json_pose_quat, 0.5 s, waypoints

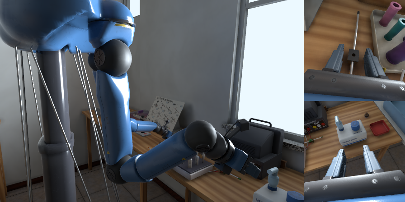R 428 -439 284, 82 7 -57, 9 -100 0, 40. L 652 439 21, 82 16 -55, 22 -98 3, 46. Base. Camera -20 -830 578, 34 92 -18, 94 -35 1
{"right": {"position": [0.428, -0.439, 0.284], "rotation": [0.020, -0.886, -0.038, -0.462], "gripper": 0.040}, "left": {"position": [0.652, 0.439, 0.021], "rotation": [0.037, -0.874, -0.103, -0.473], "gripper": 0.046}, "base": [0.000, 0.000, 0.000]}

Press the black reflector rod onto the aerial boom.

{"right": {"position": [0.428, -0.438, 0.284]}, "left": {"position": [0.653, 0.438, 0.021], "rotation": [0.036, -0.874, -0.103, -0.474]}, "base": [0.000, 0.000, 0.001]}
